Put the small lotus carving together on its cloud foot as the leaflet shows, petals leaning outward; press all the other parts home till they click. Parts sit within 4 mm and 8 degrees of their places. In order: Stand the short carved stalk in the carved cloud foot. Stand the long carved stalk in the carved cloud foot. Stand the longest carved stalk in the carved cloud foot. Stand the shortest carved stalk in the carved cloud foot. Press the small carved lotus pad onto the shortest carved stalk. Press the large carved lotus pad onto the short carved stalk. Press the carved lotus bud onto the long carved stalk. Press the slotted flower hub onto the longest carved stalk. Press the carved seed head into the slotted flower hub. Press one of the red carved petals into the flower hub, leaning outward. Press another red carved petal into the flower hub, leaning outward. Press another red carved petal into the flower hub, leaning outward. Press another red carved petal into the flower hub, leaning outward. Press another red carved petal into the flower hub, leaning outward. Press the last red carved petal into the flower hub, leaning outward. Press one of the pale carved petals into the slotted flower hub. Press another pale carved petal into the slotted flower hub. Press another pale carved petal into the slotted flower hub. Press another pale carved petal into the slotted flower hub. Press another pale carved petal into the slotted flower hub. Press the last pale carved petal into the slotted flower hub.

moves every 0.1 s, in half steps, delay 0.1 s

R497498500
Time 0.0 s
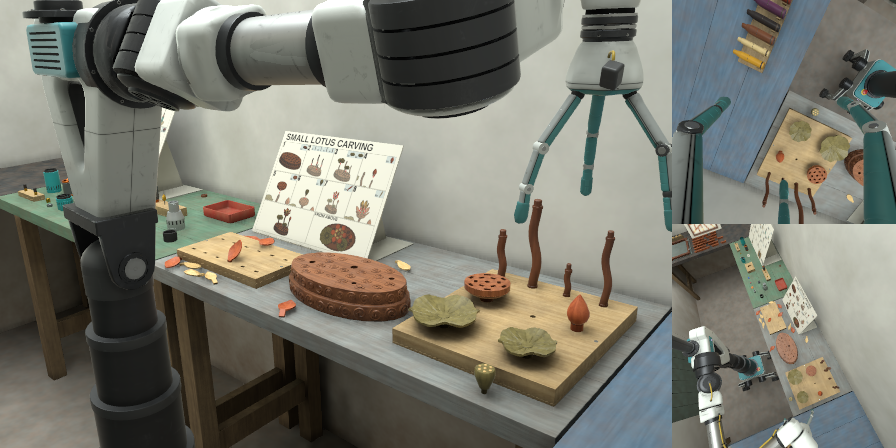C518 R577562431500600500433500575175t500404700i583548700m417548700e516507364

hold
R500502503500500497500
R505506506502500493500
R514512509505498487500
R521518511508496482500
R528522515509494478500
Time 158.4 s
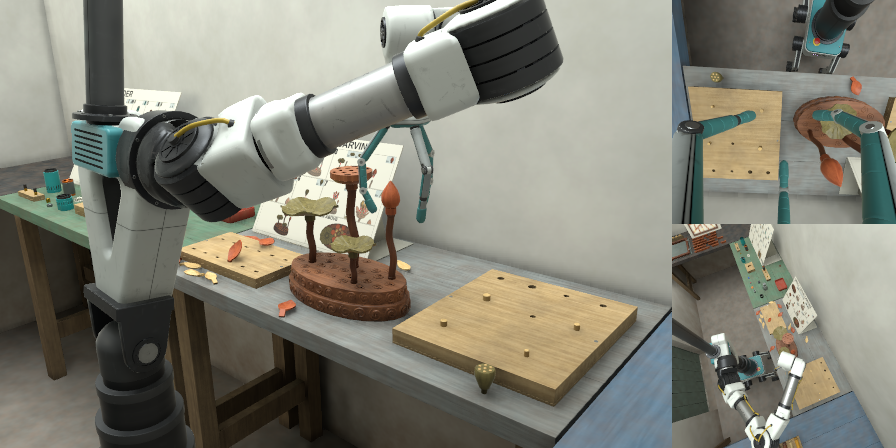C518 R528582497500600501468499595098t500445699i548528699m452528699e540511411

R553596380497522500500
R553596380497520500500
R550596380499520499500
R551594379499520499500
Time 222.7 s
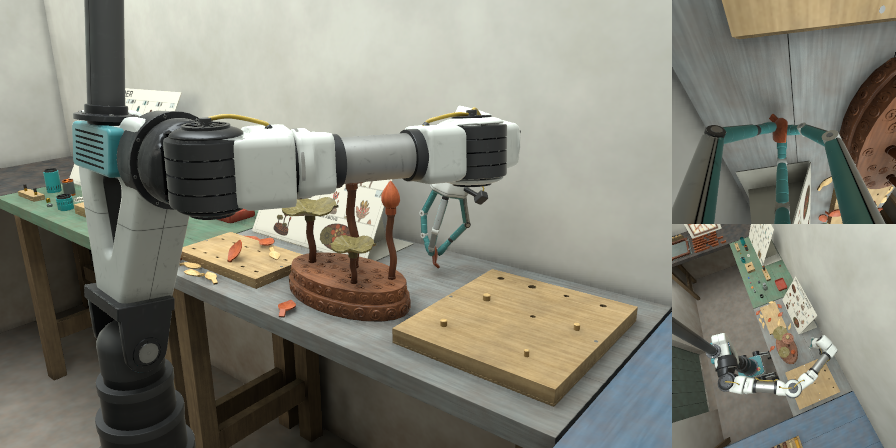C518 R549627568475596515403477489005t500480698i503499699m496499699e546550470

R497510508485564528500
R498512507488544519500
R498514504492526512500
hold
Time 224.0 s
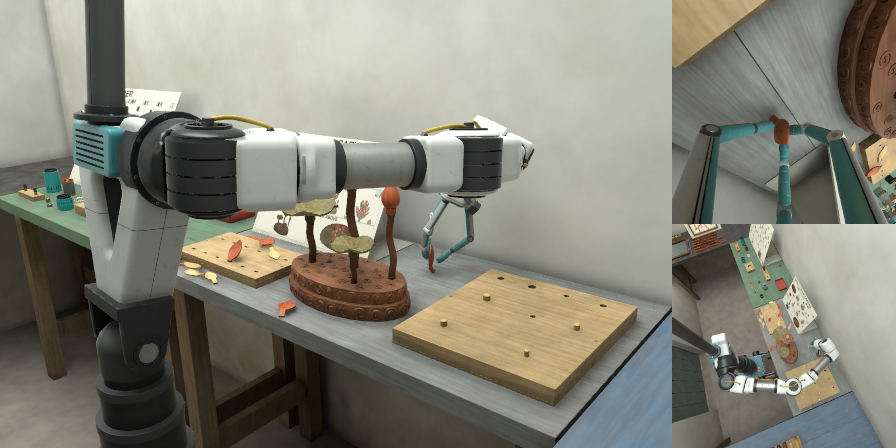C518 R549629569465592517412462527014t500475698i507504699m493504700e545555472

Rt500500501
Rt500500501
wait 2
R496496498496502490500
R494494500489502480500
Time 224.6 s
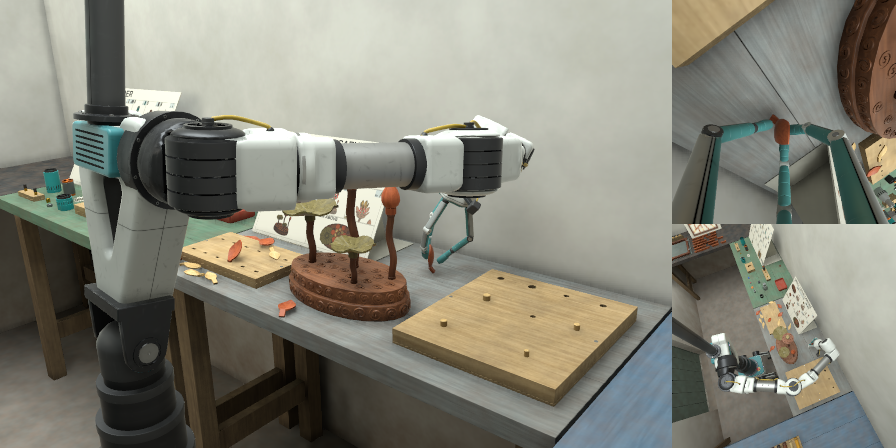C518 R549629569466592517412462527016t500474699i507504699m493505700e545555472

R493492501486504473500
R493494504483504470500
R494494503484504468500
R494494503484504468500
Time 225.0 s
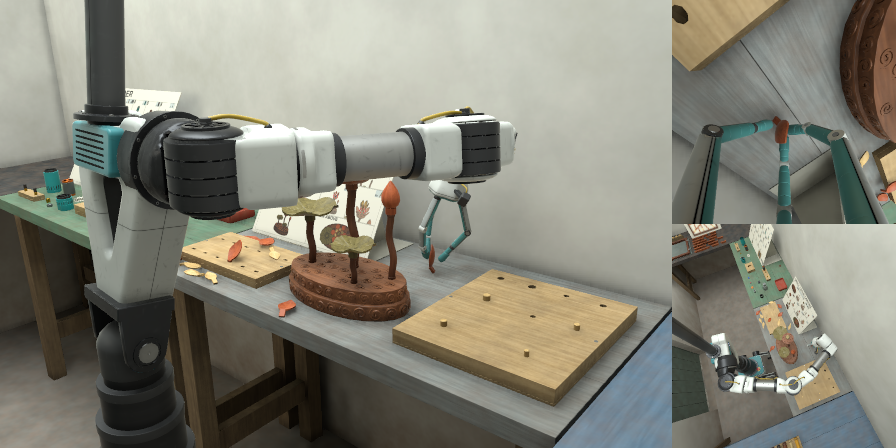C518 R549629569479597510408477531016t500474699i507504699m493505700e545550474

R494494503484504468500
R496494501483504470500
R496496501488502478500
R497496500493502487500
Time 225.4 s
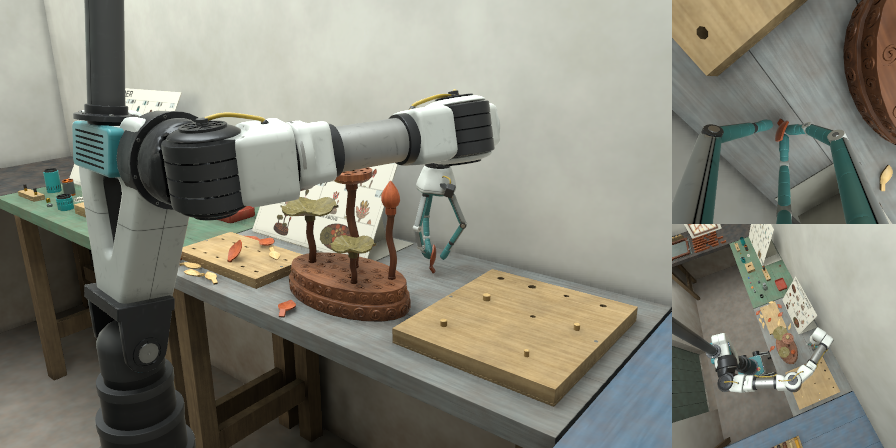C518 R550628569497600502406496535016t500474699i507504699m493505700e543543478

hold
hold
R497498500
hold
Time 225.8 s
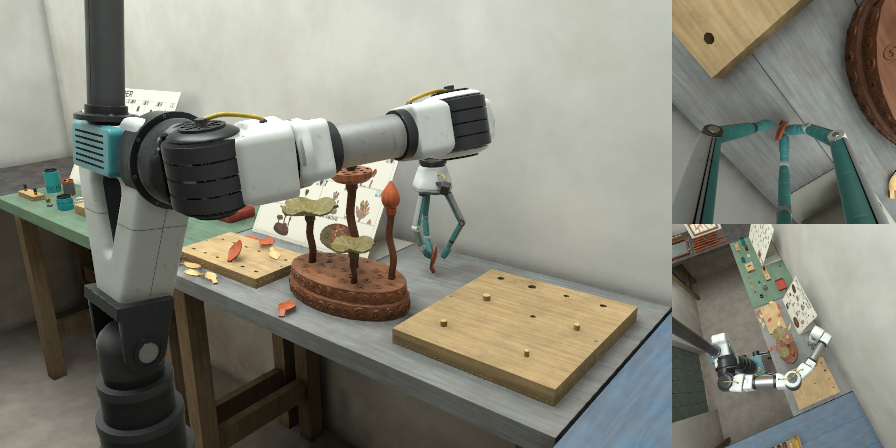C518 R550628569500600500406500535016t500474699i507504699m493505700e542542480

Rt500505500i496497500m505497500
hold
Rt500505500i496498500
Rt500505500
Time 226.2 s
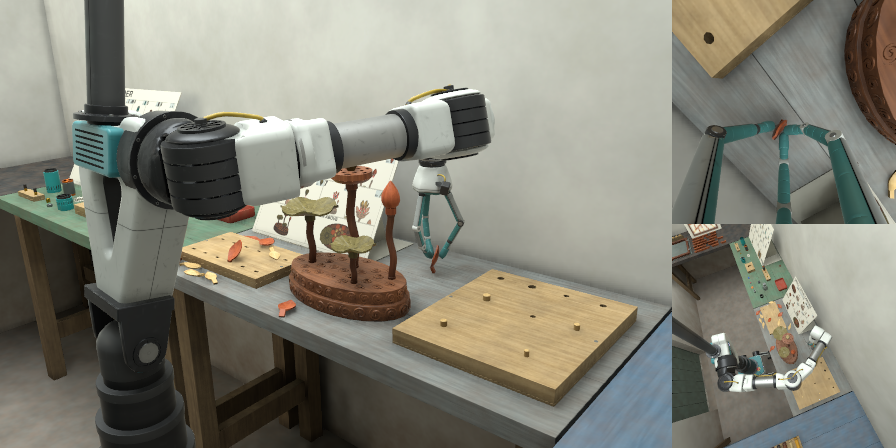C518 R550628569500600500406500535009t500478699i506502700m495502700e542542480

Rt500505500i496499499
Rt500505500
Rt500502499i495498498m506497498
Rt500507497i489494495m512493494
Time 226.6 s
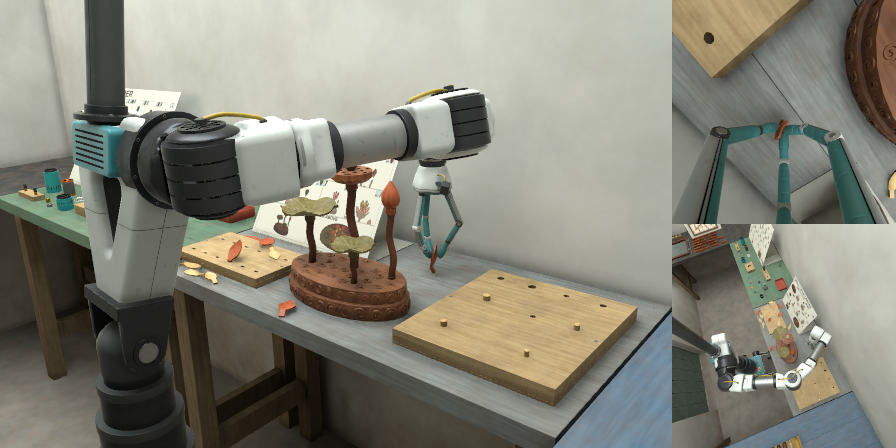C518 R550628569500600500406500535006t500483700i505503700m495503701e542542480

Rt500512495i482490491m518490491
Rt500513496i481490491m519489491
hold
hold
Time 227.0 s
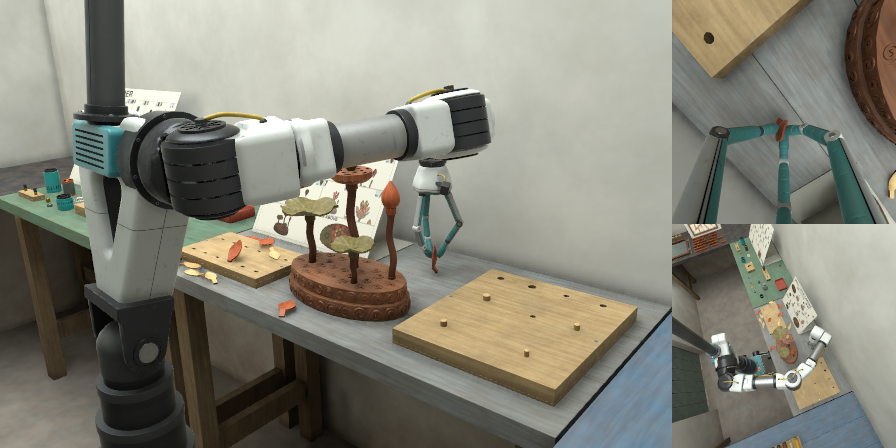C518 R550628569500600500406500535003t500485698i504501699m497502700e542542480

R497490500m519490491
R497482500
R497472500
R496468498
R496466498
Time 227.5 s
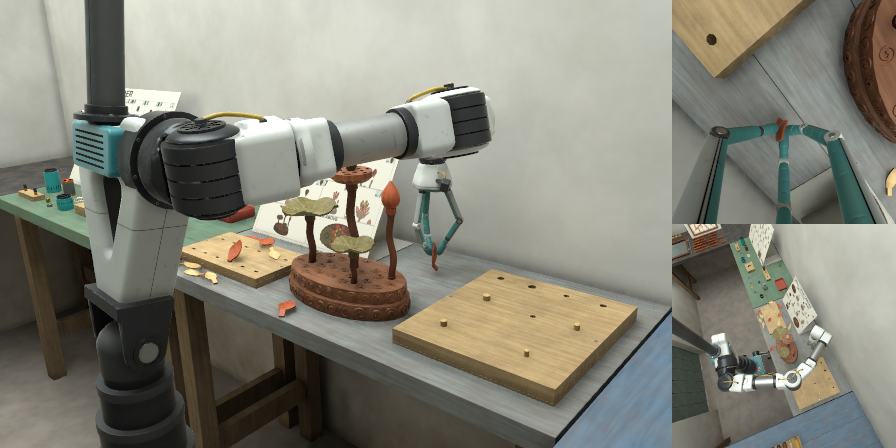C518 R550626569500600500406500535003t500485698i504501699m497502700e542541480

R497468500
R497476500
hold
hold
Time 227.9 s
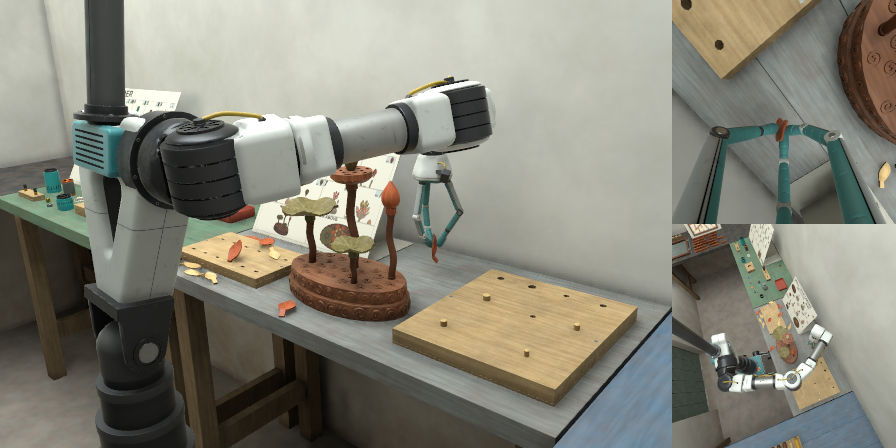C518 R550621569500600500406500535003t500485698i504501699m497502700e542538480

hold
hold
R494488500499498501500
R490472495498496504500
R481444491497490511500
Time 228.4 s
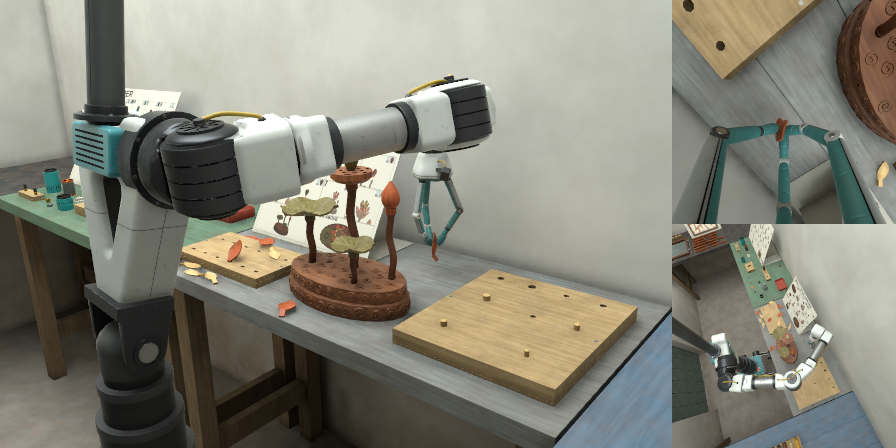C518 R550621568500600500406500535003t500485698i504501699m497502700e542538480

R470418482495484518500
R459392473495476527500
R449374468494472535500
R445364464496468539500
